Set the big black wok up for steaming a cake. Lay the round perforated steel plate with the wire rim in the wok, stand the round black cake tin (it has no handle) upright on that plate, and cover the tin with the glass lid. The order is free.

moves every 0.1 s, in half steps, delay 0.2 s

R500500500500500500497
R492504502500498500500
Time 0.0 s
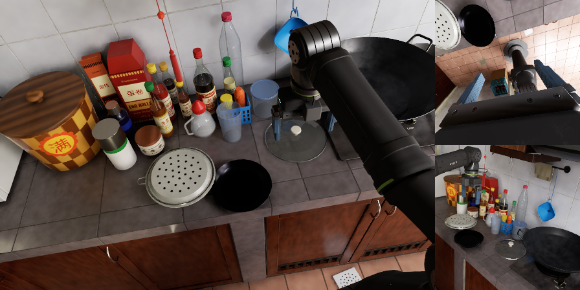C551 R530644370500600500599500512110

R478510504500494500489
R454520509500486500500
R432532513500478500484
R414540516500474500500
R406542518500472500491
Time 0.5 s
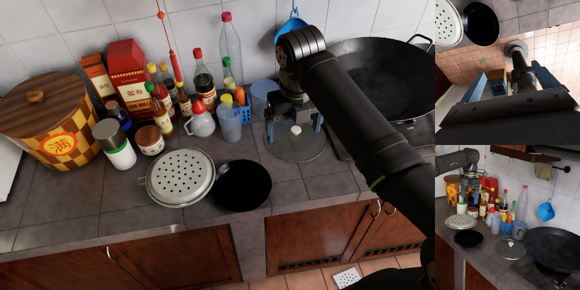C551 R520649372500600500597500522091

R406542520500472502500
R404544520500472502492
R402544520500470502500
R406542518500470502491
R404544520500470502500
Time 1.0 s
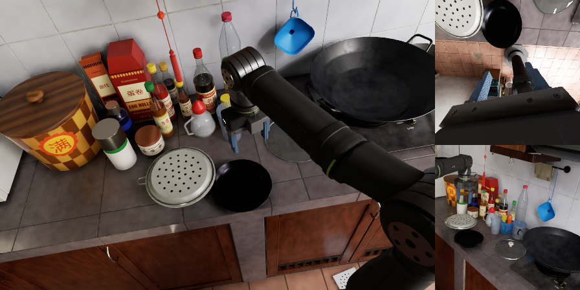C551 R494661377500600500588500548074

R402544518500470500492
R402542520500472500500
R402544520500472502491
R404544520502470502500
R406542518502470502491
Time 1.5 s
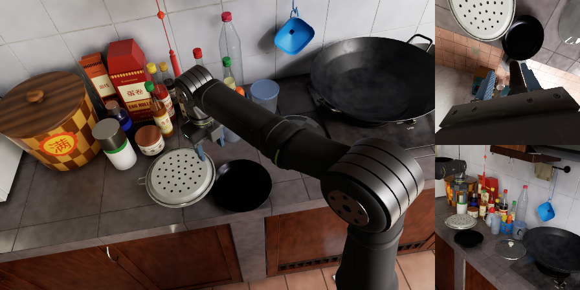C551 R467673382501600499571500570048

R404542520500472502500
R402544520500472502492
R404544520500470500500
R406542520500470500491
R404546520500472502500
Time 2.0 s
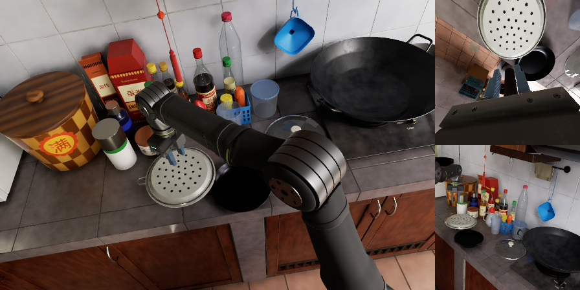C551 R441685387501600500548500588031

R408546518500472502495
R416552516500470502500
R424558516502470502500
R434566513502472502500
R444574511500472500500
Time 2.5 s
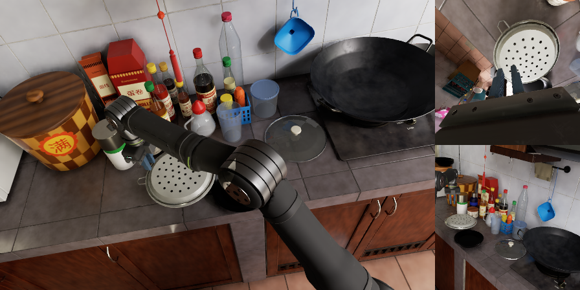C551 R416699392500600500522500598017

R452576511500472500500
R458576509500474502500
R468564507500478502500
R478544504500486500500
R488520502502492500500
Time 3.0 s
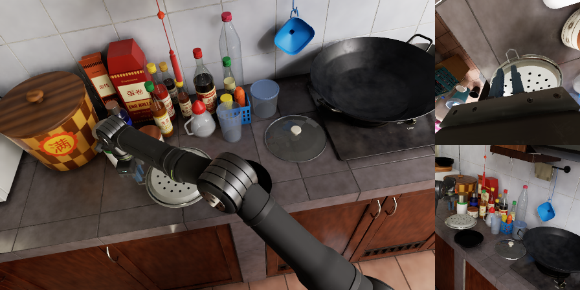C551 R404719395500600500497500600017

hold
R500500500
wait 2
R500502500
R500506500
R500512500
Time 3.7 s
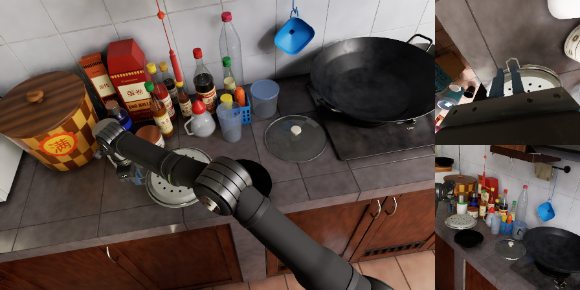C551 R402721395500600500493500600017

R500518500
R500522500
R500526500
R500526500
R500526500
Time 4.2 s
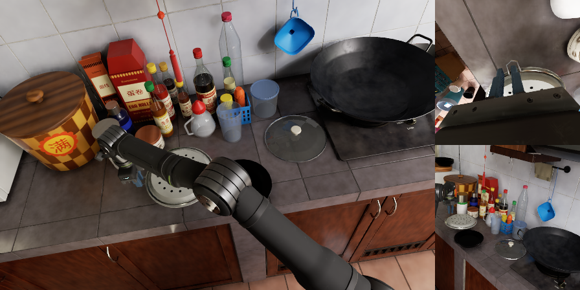C551 R402726395500600500493500600017

R500522500
R500514500
R500506500
hold
R500502500500500500483
